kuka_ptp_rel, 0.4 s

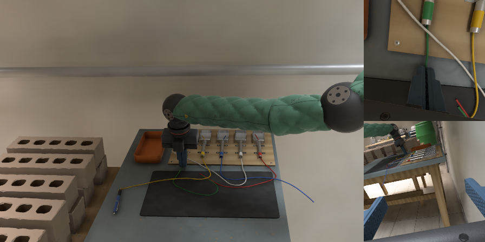R joints -26 13 -11 121 88 -41 100, 474 -50 931, 56 83 -7, 83 -56 -3, 110. L joints 34 45 -20 48 59 -77 117, 810 770 844, 13 -14 -98, -69 -72 0, 1. Torso joints 902. Camera -309 1452 1544, 79 -48 -39, -54 -84 -5

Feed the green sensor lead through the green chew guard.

R: PTP_REL {A1 -0.09, A2 -0.01, A3 0.01, A4 0.09, A5 -0.03, A6 0.05, A7 -0.04}
L: PTP_REL {A1 3.50, A2 -2.62, A3 -0.96, A4 -3.60, A5 -2.49, A6 0.79, A7 2.16}
L: GRIP(0.3)
